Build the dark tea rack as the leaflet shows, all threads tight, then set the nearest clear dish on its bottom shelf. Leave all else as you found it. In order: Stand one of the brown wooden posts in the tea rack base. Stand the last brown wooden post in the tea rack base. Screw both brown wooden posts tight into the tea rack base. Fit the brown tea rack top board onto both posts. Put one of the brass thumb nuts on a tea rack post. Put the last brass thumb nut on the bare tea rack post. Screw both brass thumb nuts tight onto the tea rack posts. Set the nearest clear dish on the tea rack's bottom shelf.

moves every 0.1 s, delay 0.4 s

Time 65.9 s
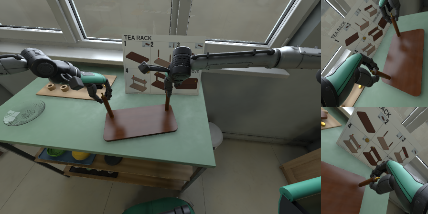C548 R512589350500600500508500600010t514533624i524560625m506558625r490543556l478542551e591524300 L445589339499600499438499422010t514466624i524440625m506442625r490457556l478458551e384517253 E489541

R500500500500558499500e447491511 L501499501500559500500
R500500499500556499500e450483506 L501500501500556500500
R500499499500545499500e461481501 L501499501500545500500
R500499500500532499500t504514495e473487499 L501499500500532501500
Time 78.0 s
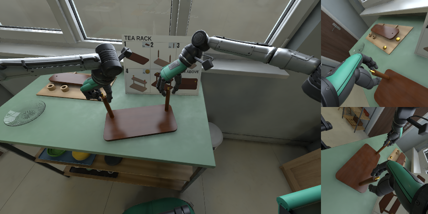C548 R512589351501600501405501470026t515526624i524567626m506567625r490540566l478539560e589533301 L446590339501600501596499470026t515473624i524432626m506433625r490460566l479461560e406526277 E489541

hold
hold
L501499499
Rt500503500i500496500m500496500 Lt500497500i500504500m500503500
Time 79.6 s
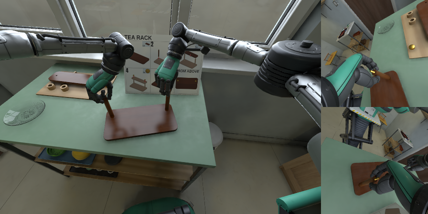C548 R511589351501600500447501415013t515532625i524560626m506559625r490540566l478539560e569534309 L446589339500600500592500540014t515469624i524439625m506441626r490460566l479461560e422519284 E489541

R502500500501541500500i498493498r500500497l500500498 L500499500500541500500r500500497l500500498
R502500499501552501500t502512496i498492497m500495497r500500497l500500498 L500499499500552500500r500500497l500500498e473480483
R502500499500558501500t503514495i498491497l500500498 L501499499501558500500t501489497i498507498m500504498l500500498
R502499499501558501500m499494497r500501498l500501498e546489474 L501499499501557500500t501488496i498508497m500505498r500499497l500499498
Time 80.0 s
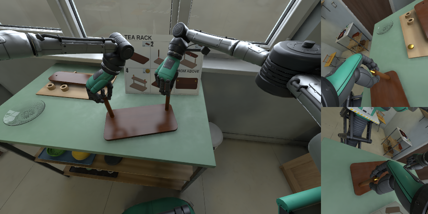C548 R511589351501600500442501419011t515533624i525559626m506558625r490540562l479540556e571533309 L446589339500600500594500534011t515468624i525441626m506442625r490460562l479460556e421518283 E489541

R501499499501553501500l500501498e534482478 L500499499501552500500t501487496i498509497l500499498
R501499499501548501500t504514496r500501499 L499499499500548500500
R500499499501545501500 L499499499500545500500r499499499l500499499e470499473
R500499498501543501500i497491497m500496499r499501499l500501499 L499499499501542500500
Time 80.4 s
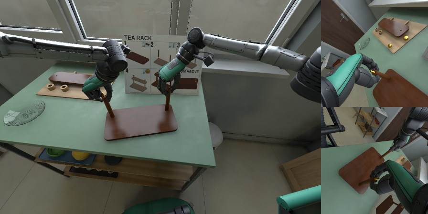C548 R512590351502600500404502472010t514533624i525559626m507558625r490540559l479540553e589532302 L446590339500600499595500468011t515467624i525441626m506442625r491460559l479460554e411512277 E489541

R500500498501541501500 L499499500501540500500
R499500498501541500500e498497501 L499499500500541500500r500498499e478505476
R499500499501543500500r500502499 L499499500500543500500
R499500499501544500500 L499499500500543499500
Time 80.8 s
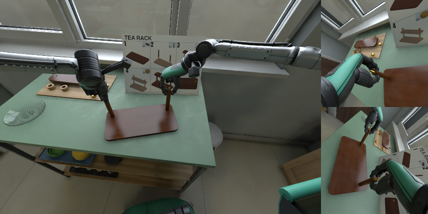C548 R512589351502600500409502541009t514533624i525559626m506557624r490541557l478541552e600525294 L446590339500600499552499415011t515467624i525441626m507442625r490459557l479459552e397510266 E489541

R499499499501542500500 L499499501500541499500
R498499500501539500500e476495516 L499499501500538499500
R498500500500538500500 L499499501501537500500
R499500500500539499500 L499499501501539500500e493537501
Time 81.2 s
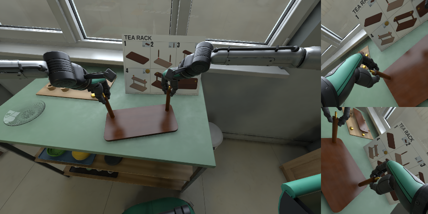C548 R512589350501600500446501584010t514533624i524559626m505557625r490542556l478542551e600523294 L446590339499600499496499400011t515467624i525441626m507442625r490457556l478458551e388511257 E489541

R499500499500541499500 L499499501500542500500e496548506
R498500499500544499500 L498500501500545500500
R499500499500551500500e456504517 L499499501500550500500
R500500499500556500500 L500499501500555500500
